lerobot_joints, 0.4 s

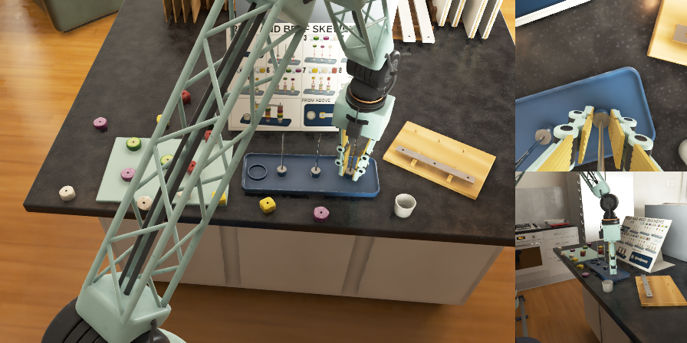R joints 34 40 108 0 31 168, 640 -415 41, 0 0 -100, -38 -92 0, 25. Torso joints 163. Camera -220 -251 1018, 65 6 -76, 9 -100 -1
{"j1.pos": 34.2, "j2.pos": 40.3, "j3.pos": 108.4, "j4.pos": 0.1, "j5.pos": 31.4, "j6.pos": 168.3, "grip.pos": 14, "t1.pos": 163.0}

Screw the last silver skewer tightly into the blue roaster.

{"j1.pos": 34.2, "j2.pos": 40.3, "j3.pos": 108.4, "j4.pos": 0.0, "j5.pos": 31.4, "j6.pos": 167.0, "grip.pos": 23, "t1.pos": 163.0}
